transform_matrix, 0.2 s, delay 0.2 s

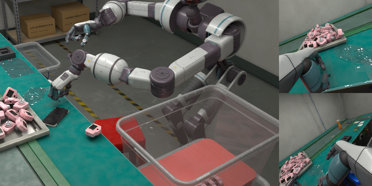R 694 -371 225, 69 47 -55, 57 -82 0, 46, tips 21 13 154, 22 103 155, 8 54 93. L 897 -181 24, 4 -16 -99, -98 -21 -1, 3, tips 24 -41 133, 27 -75 135, 9 -54 93. Camera 1595 1390 1114, -53 -67 -52, -80 59 5
right matrix: 0.453 0.568 0.687 0.694 0.315 -0.823 0.473 -0.371 0.834 0.002 -0.552 0.225; gripper: 0.046; thumb: 0.021 0.013 0.154; index: 0.022 0.103 0.155; middle: 0.008 0.054 0.093
left matrix: 0.204 -0.978 0.044 0.897 -0.965 -0.208 -0.157 -0.181 0.163 -0.010 -0.987 0.024; gripper: 0.003; thumb: 0.024 -0.041 0.133; index: 0.027 -0.075 0.135; middle: 0.009 -0.054 0.093

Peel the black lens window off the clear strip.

right thumb: 0.021 0.012 0.154; index: 0.022 0.104 0.155
left matrix: 0.204 -0.978 0.045 0.897 -0.965 -0.208 -0.158 -0.184 0.163 -0.011 -0.986 0.020
